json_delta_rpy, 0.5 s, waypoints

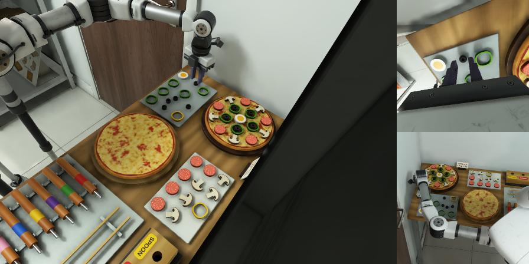R 837 131 44, -1 0 -100, 65 -76 -1, 26. Base. Camera 669 -612 674, 17 59 -79, 98 -14 11

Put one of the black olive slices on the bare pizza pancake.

{"arm": {"position": {"x": 0.0, "y": 0.0, "z": -19.7}, "grip": 0.14}, "base": {"forward": 0.1, "left": 0.1, "turn_left": 0.0}}
